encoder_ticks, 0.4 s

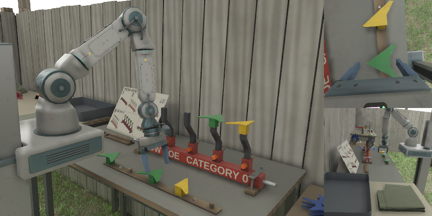R joints 14 47 -18 134 7 -6 59, 352 -227 76, -1 -26 -97, -100 1 0, 106. Torso joints 611. Base. Camera -465 -929 552, 75 63 -22, 65 -76 2
2202,2586,1847,3572,2125,1980,2717,106,611,0,0,2048

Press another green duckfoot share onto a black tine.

2219,2646,1868,3552,2134,1939,2724,106,611,0,0,2048
